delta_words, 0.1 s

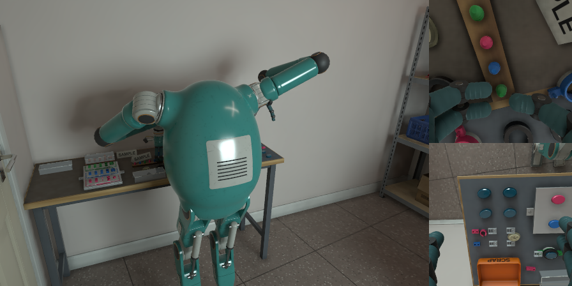R 267 501 1578, 1 100 1, -92 1 -40, 126, tips 0 -75 146, 12 74 147, -12 74 147. L -285 705 1484, -1 100 1, -5 -1 100, 17, tips 0 17 129, 12 -17 130, -12 -17 131. Base. Camera 722, 1 38 93, 100 -1 0

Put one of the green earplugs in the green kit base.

Ri500500500m500500500 L down 5 tipaway 0 close 1t500501500i500500500m500500500 B500500500
